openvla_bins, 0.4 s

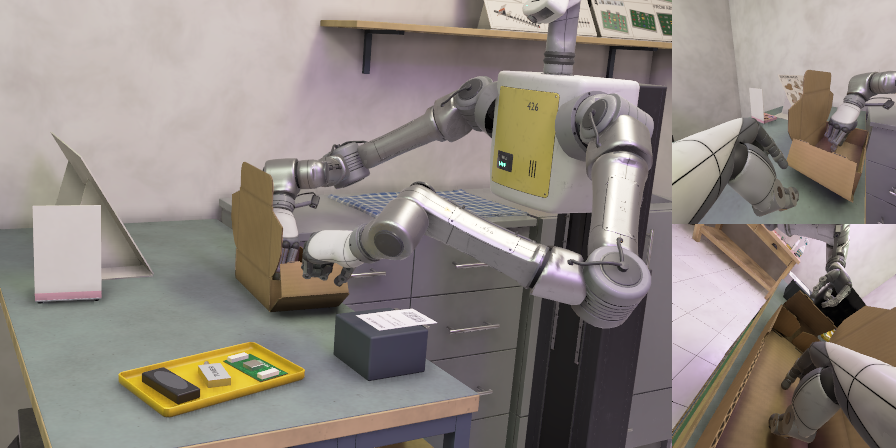R -121 118 1745, -20 96 18, 24 22 -95, 23, tips 14 24 134, 16 78 135, 7 47 80, -11 43 71. L -17 91 1470, -9 62 78, 95 30 -13, 17, tips 15 -27 134, 16 -72 136, 7 -47 80, -11 -44 71. Base. Camera 522, 6 -97 -22

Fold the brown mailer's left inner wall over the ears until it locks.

128 128 128 128 128 128 46 128 128 128 128 128 128 128 128 128 128 128 128 131 129 131 112 143 174 32 128 126 128 128 129 128 128 128 128 128 128 128 128 128 128
